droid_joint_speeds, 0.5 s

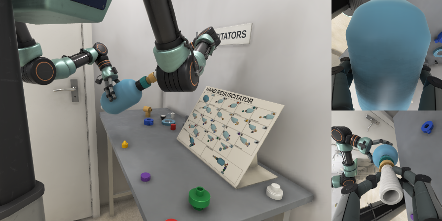R joints 22 8 95 67 -109 84, 496 -91 330, -8 81 -58, 48 -48 -74, 17, tips 0 -16 143, 12 19 146, -12 17 145. L joints 12 0 96 35 -107 -163, 473 105 206, -2 -56 -83, 99 8 -8, 117, tips 0 67 146, 12 -67 147, -12 -67 147. Torso joints 937. Base. Camera -306 -484 396, 88 40 -25, 42 -91 4

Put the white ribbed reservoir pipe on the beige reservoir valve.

[0.04, 0.12, 0.02, 0.14, -0.02, 0.05, 0.98, 0.000, 0.000, 0.000, 0.000, 0.000, 0.000, 0.000, 0.000, 0.000, 0.00, 0.00, 0.00, 0.00, 0.00, 0.00, 0.19, 0.000, 0.000, 0.000, 0.000, 0.000, 0.000, 0.000, 0.000, 0.000, 0.000, 0.000, 0.000, 0.000]
